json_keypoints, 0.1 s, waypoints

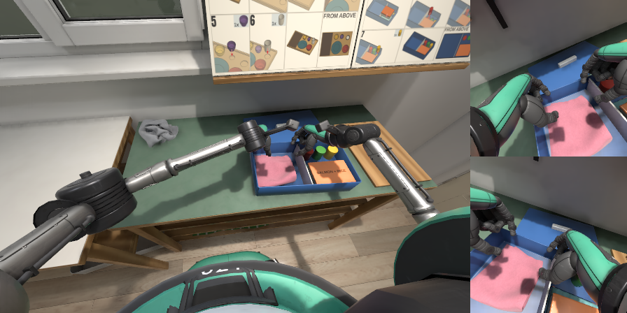R 473 -296 84, 2 39 -92, 100 -7 -1, 26, tips 15 18 124, 15 75 125, 6 43 74, -10 41 65, -21 39 60. L 481 -188 93, -3 -38 -92, -100 7 0, 25, tips 15 -19 124, 15 -74 125, 6 -44 74, -10 -40 66, -22 -39 60. Base. Head -8 49. Camera 113 -11 568, 58 -9 -81, -14 -99 1
{"right": {"points": [470.9, -342.1, 194.4, 450.7, -294.0, 84.0, 496.1, -297.2, 83.6], "thumb": [15.1, 18.3, 124.1], "index": [15.3, 74.6, 125.4], "middle": [6.1, 43.2, 73.7], "ring": [-9.9, 40.8, 65.5], "little": [-21.4, 38.8, 59.9]}, "left": {"points": [484.9, -141.9, 203.7, 459.0, -186.3, 92.9, 503.9, -189.4, 92.8], "thumb": [15.3, -19.0, 124.1], "index": [15.5, -74.2, 125.5], "middle": [6.3, -43.8, 73.9], "ring": [-9.9, -40.4, 65.9], "little": [-21.6, -38.8, 59.7]}, "base": [0.0, 0.0, 0.000], "head": [-0.140, 0.856]}

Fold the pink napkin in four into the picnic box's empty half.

{"right": {"points": [465.9, -335.5, 224.0, 442.5, -287.3, 113.5, 494.2, -290.9, 113.2], "thumb": [15.1, 13.8, 124.1], "index": [15.3, 79.6, 125.4], "middle": [6.1, 43.2, 73.8], "ring": [-9.9, 40.7, 64.8], "little": [-21.1, 38.9, 59.9]}, "left": {"points": [486.2, -117.5, 229.1, 460.4, -161.9, 118.4, 505.3, -164.9, 118.2], "thumb": [15.3, -19.1, 124.1], "index": [15.3, -74.8, 125.3], "middle": [6.3, -43.7, 73.7], "ring": [-10.0, -40.2, 65.4], "little": [-21.4, -38.8, 59.8]}, "base": [0.1, 0.4, 0.000], "head": [-0.142, 0.853]}
